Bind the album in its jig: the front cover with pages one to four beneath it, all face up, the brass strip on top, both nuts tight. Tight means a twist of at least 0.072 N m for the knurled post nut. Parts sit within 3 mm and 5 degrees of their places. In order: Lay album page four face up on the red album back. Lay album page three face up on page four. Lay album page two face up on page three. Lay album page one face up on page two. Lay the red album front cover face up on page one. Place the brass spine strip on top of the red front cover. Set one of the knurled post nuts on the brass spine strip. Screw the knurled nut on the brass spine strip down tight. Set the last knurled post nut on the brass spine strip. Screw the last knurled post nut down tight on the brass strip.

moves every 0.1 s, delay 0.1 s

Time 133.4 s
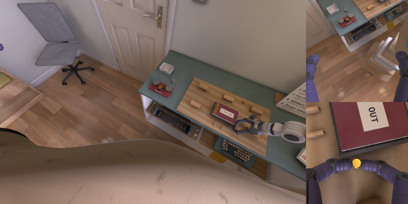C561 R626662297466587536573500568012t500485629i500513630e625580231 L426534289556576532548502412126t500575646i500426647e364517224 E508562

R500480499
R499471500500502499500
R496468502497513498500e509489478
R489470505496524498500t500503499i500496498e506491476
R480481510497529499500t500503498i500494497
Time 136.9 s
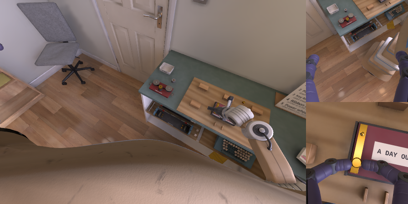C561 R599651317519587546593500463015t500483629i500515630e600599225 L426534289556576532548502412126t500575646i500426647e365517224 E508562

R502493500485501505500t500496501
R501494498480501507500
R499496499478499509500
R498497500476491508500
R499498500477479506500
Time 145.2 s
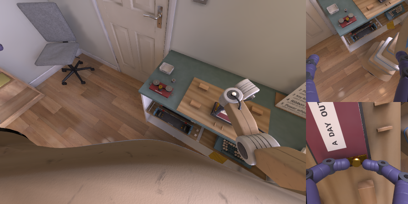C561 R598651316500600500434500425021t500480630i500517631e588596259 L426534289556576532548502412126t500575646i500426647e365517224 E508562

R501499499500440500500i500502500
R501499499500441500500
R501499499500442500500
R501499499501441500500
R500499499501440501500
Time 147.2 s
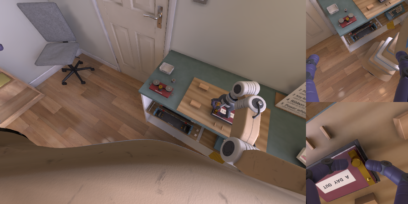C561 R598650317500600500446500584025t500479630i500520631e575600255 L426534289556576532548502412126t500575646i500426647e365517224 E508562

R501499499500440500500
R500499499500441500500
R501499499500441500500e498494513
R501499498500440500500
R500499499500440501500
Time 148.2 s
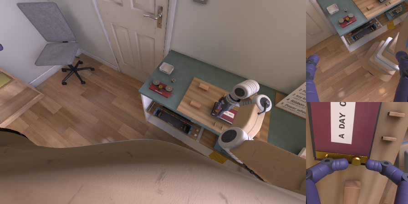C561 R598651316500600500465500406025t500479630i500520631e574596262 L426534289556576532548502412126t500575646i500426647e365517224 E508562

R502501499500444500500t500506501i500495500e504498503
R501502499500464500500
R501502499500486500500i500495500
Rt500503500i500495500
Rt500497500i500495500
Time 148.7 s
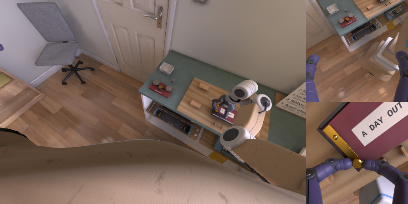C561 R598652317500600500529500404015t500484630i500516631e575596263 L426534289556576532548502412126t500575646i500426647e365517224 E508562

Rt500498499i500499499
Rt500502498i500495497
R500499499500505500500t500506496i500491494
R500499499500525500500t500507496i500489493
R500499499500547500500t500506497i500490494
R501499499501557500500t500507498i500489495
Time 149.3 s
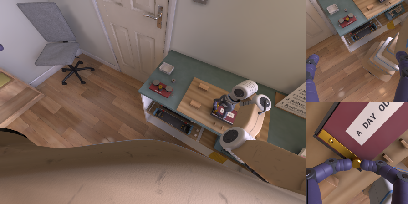C561 R598652316500600499505499400011t500485629i500512629e575596262 L426534289556576532548502412126t500575646i500426647e365517224 E508562

R501499499501560500500
R501499498500560500500t500507497
R501499498500560500500
R501500498500560500500
R500500499500558500500
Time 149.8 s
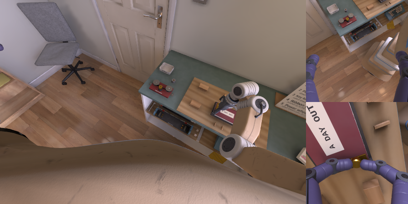C561 R598652316500600500412500452010t500485629i500512630e575599257 L426534289556576532548502412126t500575646i500426647e365517224 E508562

R500500499500559500500
R500500499500560500500
R500499499500559500500
R500499498500558500500
R500500498500560500500
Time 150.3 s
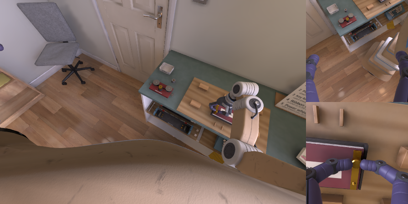C561 R598652317500600500417500556010t500485629i500512630e576600254 L426534289556576532548502412126t500575646i500426647e365517224 E508562

R500500499500560500500
R500500499500559500500
R500500499500560500500
R500500499500559500500
R500499499500560500500
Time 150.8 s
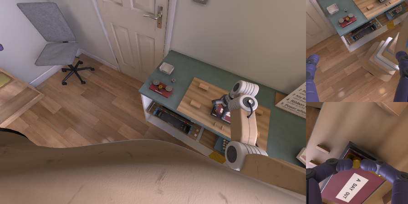C561 R598652317500600500514500599010t500485629i500512630e579600252 L426534289556576532548502412126t500575646i500426647e364517224 E508562

R499499499500559500500
R499500499500559500500
R500500499500559500500
R500499499500559499500
R500499499500559499500
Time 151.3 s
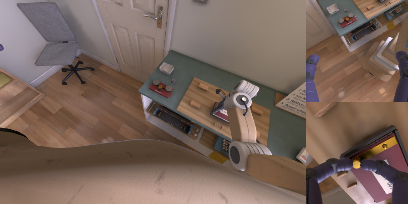C561 R598652317500600500595500531010t500486629i500513630e581600253 L426534289556576532548502412126t500575646i500426647e365517224 E508562

R500499499500559500500
R500499499500560500500
R500499500500559500500
R500500500500560500500
R501500499500558500500
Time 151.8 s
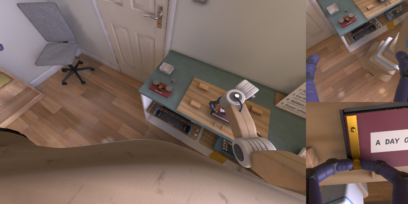C561 R598652317500600500571500429010t500486629i500513630e585598257 L426534289556576532548502412126t500575646i500426647e365517224 E508562

R501499499500560500500e502498504
R501499499500560500500e500501500
R501499499500560500500e500500500
R501500499500560500500e500499502
R501500499500561500500e501499503
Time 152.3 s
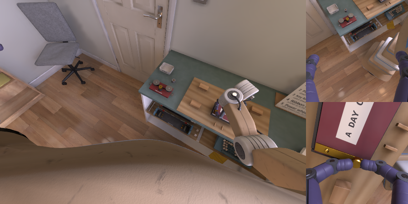C561 R598652317500600500467500405010t500486629i500513630e586597259 L426534289556576532548502412126t500575646i500426647e365517224 E508562

R501499498500555500500
R501499498500535500500
hold
hold
hold
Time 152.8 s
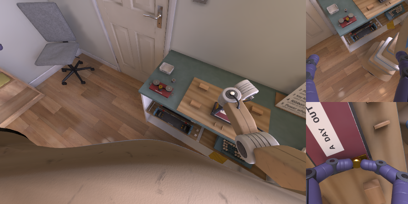C561 R598652316501600500417500444010t500486629i500512630e587595260 L426534289556576532548502412126t500575646i500426647e365517224 E508562

R501499499500500501500t500503499i500494497
R501498499t500501500i500499500
R500497499500500500500t500498500i500502500
R500496499500496500500t500496500i500504500e500501496
R500496499500476500500t500493500i500507499
R500497499500454500500t500495500i500506500
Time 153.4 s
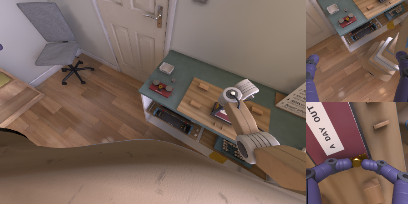C562 R598651316500600500419500442015t500483630i500515631e587596259 L426534289556576532548502412126t500575646i500426647e365517224 E508562

R501498499500444500500t500498500
R501499499501441500500
R501499499501443501500
R501499499500443500500
R501499499500441500500
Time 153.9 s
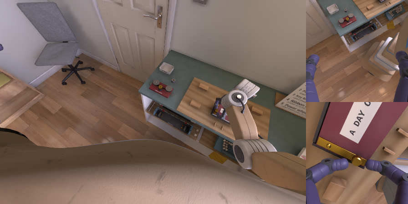C561 R598651316500600500502500400025t500479630i500520631e585598255 L426534289556576532548502412126t500575646i500426647e365517224 E508562

R501499499500440500500
R501499499501441500500
R501499499501441501500
R501499499500442501500
R501499500500443500500
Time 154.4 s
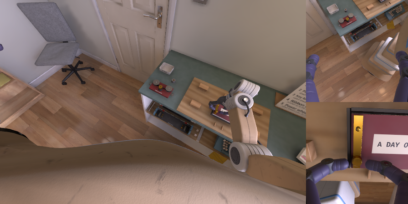C561 R598650316500600500590500457025t500479630i500520631e581600253 L426534289556576532548502412126t500575646i500426647e365517224 E508562

R500499500500442500500
R500499499500441500500
R501499499500441500500
R501499499500442501500
R500499499500441501500
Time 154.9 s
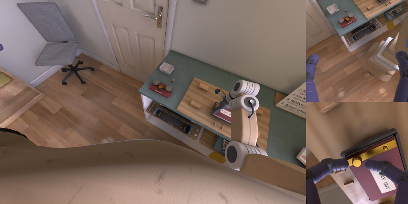C561 R598650317501600500581500559025t500479630i500520631e578600252 L426534289556576532548502412126t500575646i500426647e365517224 E508562

R500499500500441500500
R500499500500443500500
R501499499500442501500
R500499498500442501500
R500499499500442500500
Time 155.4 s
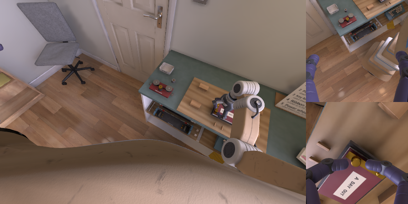C561 R598650317500600500485500599025t500479630i500520631e576600254 L426534289556576532548502412126t500575646i500426647e365517224 E508562

R501499499500441500500
R501499499500442500500
R500499499500442500500
R501499499500442500500
R501499498500442500500
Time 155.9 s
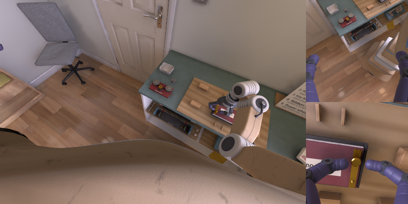C561 R598651317500600500410500543025t500479630i500520631e574598258 L426534289556576532548502412126t500575646i500426647e365517224 E508562

R501499498500442500500
R500499499500442500500
R501499499499442500500e500497506
R501499498499442500500e501499502
R501499499500441500500e501499501
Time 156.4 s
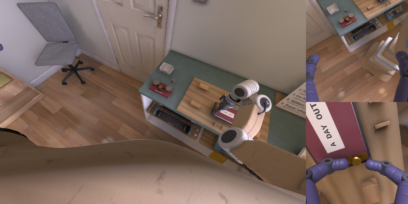C561 R598650317500600500420500440025t500479630i500520631e574596262 L426534289556576532548502412126t500575646i500426647e365517224 E508562

R501500499500441500500e502499501
R502502499500446500500t500506500i500495500
R501502499500465501500
R501502499t500505500i500495500
R500501499500498500500t500503500i500495500
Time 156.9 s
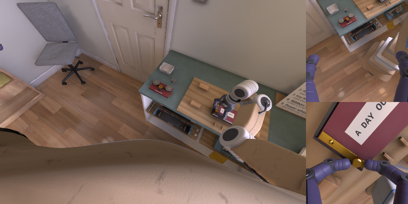C561 R598651316500600500513500401017t500483630i500517631e575596264 L426534289556576532548502412126t500575646i500426647e365517224 E508562

Rt500497500i500495500
Rt500499499i500497498
Rt500504497i500491495
Rt500509495i500486491
Rt500510495i500485491
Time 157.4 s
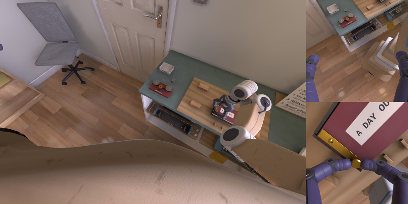C561 R598652316500600500515500401012t500484629i500512630e575596263 L426534289556576532548502412126t500575646i500426647e365517224 E508562

R501499499500504500500t500511495i500484491
R501499499500525500500
R501499499500547500500
R501499498500558500500i500483490
R501499498501560500500
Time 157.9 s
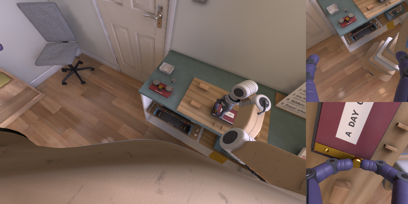C562 R598652317500600499468499405010t500486629i500512630e575597262 L426534289556576532548502412126t500575646i500426647e365517224 E508562

R501499499501559500500
R501499499500558500500
R501499499500560500500
R501499499500559500500
R501499499500560500500
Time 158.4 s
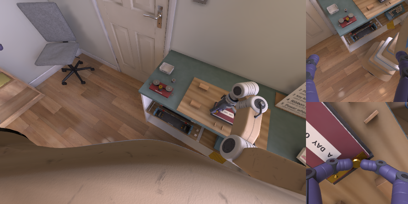C562 R598652317500600500401500485010t500486629i500512630e575599256 L426534289556576532548502412126t500575646i500426647e365517224 E508562

R501499499500560500500
R501499499500559500500
R501499499500560500500
R500499499500559500500
R500499498500560500500
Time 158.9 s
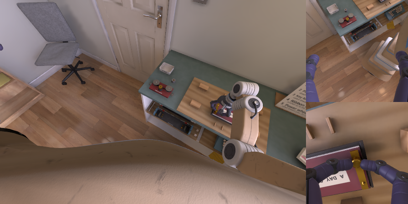C561 R598652317500600500443500582010t500486629i500512630e577600253 L426534289556576532548502412126t500575646i500426647e365517224 E508562

R500499498500559500500
R500499499500560500500
R500499499500559500500
R500499499500559499500
R500499499500559499500
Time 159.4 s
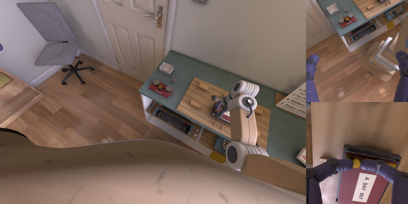C561 R598652317500600500548500588010t500486629i500513630e579600252 L426534289556576532548502412126t500575646i500426647e365517224 E508562

R500499499500560500500
R500499499501560500500
R500499499500560500500
R500499498500559500500
R500499499500559500500
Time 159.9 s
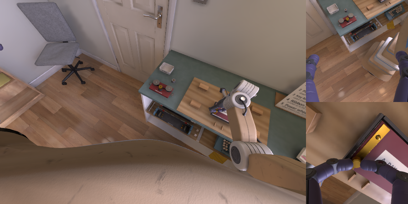C561 R598652317500600500600500497010t500486629i500512630e582599254 L426534289556576532548502412126t500575646i500426647e365517224 E508562

R500500499500560500500
R501500499500559500500
R501500499500560500500
R501500499500556500500
R501500499499536500500
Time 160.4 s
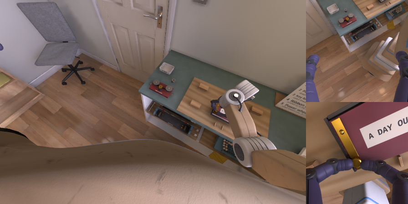C561 R598652317500600501552500415010t500486629i500512630e585597257 L426534289556576532548502412126t500575646i500426647e365517224 E508562

hold
R502500499500502500500
hold
Rt500508496i500487493
R502499499t500503499i500495498
Rt500499500i500501500
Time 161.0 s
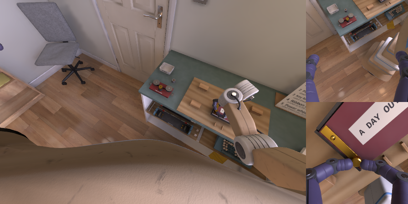C561 R598652317500600500522500402010t500485630i500512630e586596259 L426534289556576532548502412126t500575646i500426647e365517224 E508562

R502497499t500497500i500503500
R503495499500498500500t500495500i500505500
R511492503502494499500t500493501i500508500
R523489507505489498500t500496500i500506500
R536491512508483497500t500499500
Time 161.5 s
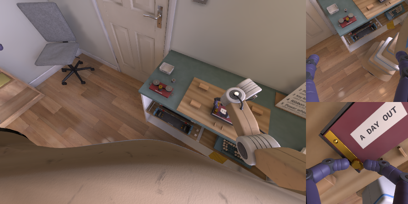C561 R601649318501600502528502404023t500479630i500519631e588596259 L426534289556576532548502412126t500575646i500426647e365517224 E508562

R544495515510479496500i500501500
R549498516510477494500
R549499515510477492500
R549499515511477491500
R549500515511476490500
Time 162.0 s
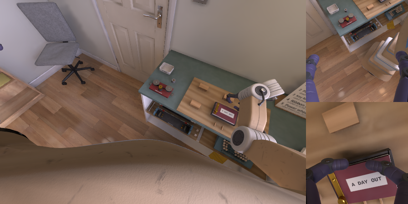C562 R623648325505598518559512420025t500479630i500521631e584594264 L426534289556576532548502412126t500575646i500426647e365517224 E508562

R550500516510476488500
R549501516510478488500
R548508516510478487500
R543515514509479487500
R528520510507484489500
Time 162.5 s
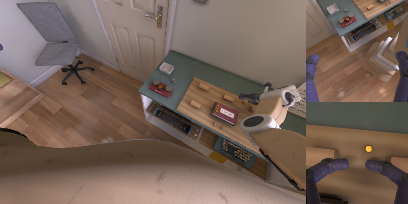C562 R651651335512591540591507458025t500479630i500521631e590587271 L426534289556576532548502412126t500575646i500426647e364517224 E508562

R514520505506489492500
R505513502504494496500
R501504500502498498500
hold
hold
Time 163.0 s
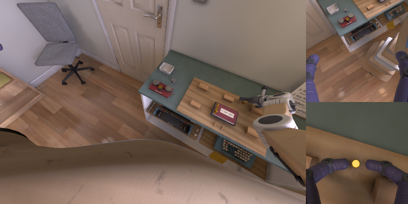C561 R657657338514587548596500471025t500479630i500521631e598584270 L426534289556576532548502412126t500575646i500426647e364517224 E508562

R500499499
hold
R500501499
R499506499
R500509499
R500509499
